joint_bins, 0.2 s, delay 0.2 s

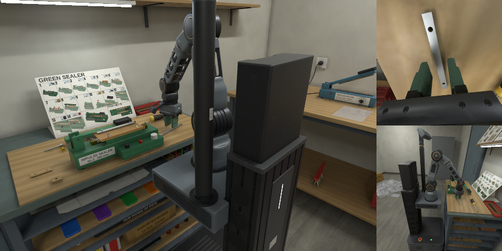R joints 9 4 135 0 40 -113, 361 -49 44, 0 0 -100, 97 22 1, 30. Torso joints 430. Base. Camera -452 576 467, 68 -62 -39, -68 -74 -2

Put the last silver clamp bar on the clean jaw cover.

128 131 129 128 125 127 65 128 128 128 128
